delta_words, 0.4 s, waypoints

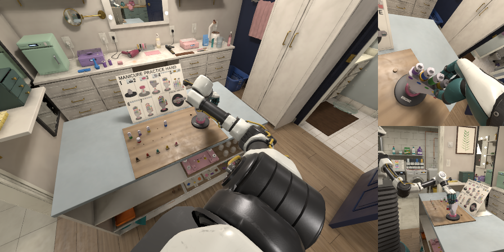R 112 518 641, 1 100 1, 56 -1 83, 17, tips 15 31 124, 21 63 125, 4 63 125, -13 58 122, -28 60 110. Base. Head -48 46. Camera 677, 1 73 68, 100 -1 0

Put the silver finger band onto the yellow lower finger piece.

R down 1 tipaway 0 open 1t500499500i500501500m500501500r500501500l500501500 B500500500 E501500
